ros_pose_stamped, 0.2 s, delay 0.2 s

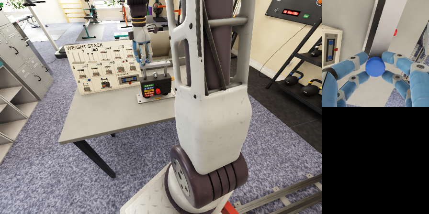R 799 -179 1054, -1 0 -100, -99 11 1, 22, tips 19 -19 146, 18 18 146, -18 19 146, -18 -19 146. Base. Head -41 46. Camera 292 138 1329, 53 -45 -72, -65 -76 0
pose: {position: {x: 0.7992, y: -0.1794, z: 1.0539}, orientation: {x: 0.667, y: -0.745, z: -0.001, w: 0.004}}
gripper: {position: 0.0219}
thumb: {thumb_x: 0.0186, thumb_y: -0.0194, thumb_z: 0.1462}
index: {index_x: 0.0184, index_y: 0.0185, index_z: 0.1463}
middle: {middle_x: -0.0184, middle_y: 0.0187, middle_z: 0.1463}
ring: {ring_x: -0.0184, ring_y: -0.0186, ring_z: 0.1460}
base: {forward: 0.0000, left: 0.0000, turn_left: 0.000}
head: {pan: -0.707, tilt: 0.804}

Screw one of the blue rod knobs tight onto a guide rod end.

pose: {position: {x: 0.7991, y: -0.1795, z: 1.0531}, orientation: {x: 0.752, y: -0.659, z: -0.002, w: 0.001}}
gripper: {position: 0.0269}
thumb: {thumb_x: 0.0181, thumb_y: -0.0219, thumb_z: 0.1464}
index: {index_x: 0.0184, index_y: 0.0218, index_z: 0.1470}
middle: {middle_x: -0.0184, middle_y: 0.0216, middle_z: 0.1471}
ring: {ring_x: -0.0184, ring_y: -0.0217, ring_z: 0.1467}
